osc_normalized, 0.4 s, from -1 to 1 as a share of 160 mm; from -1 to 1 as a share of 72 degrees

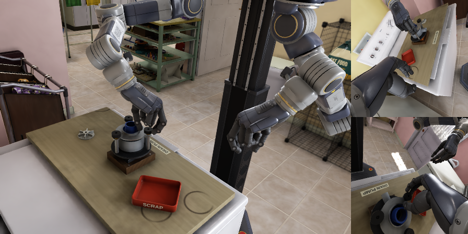R 474 39 145, 0 -1 -100, -57 82 -1, 26, tips 14 26 125, 24 67 125, 6 68 125, -10 42 56, -22 42 51. L 366 294 172, 0 0 -100, -71 70 0, 27, tips 15 -26 124, 24 -68 125, 6 -68 125, -10 -40 66, -21 -39 59. Base. Camera 913 550 567, -64 -59 -49, -71 70 7

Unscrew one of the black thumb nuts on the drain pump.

[-0.005, -0.002, 0.011, 0.001, -0.003, -0.544, 0.45, 0.000, 0.000, 0.000, 0.000, 0.000, 0.000, 0.000, 0.000, 0.000, 0.000, 0.000, 0.000, 0.000, 0.000, 0.000, 0.000, 0.000, 0.000, 0.000, 0.000, 0.000, 0.42, 0.000, 0.000, 0.000, 0.000, 0.000, 0.000, 0.000, 0.000, 0.000, 0.000, 0.000, 0.000, 0.000, 0.000, 0.000, 0.000, 0.000, 0.000]
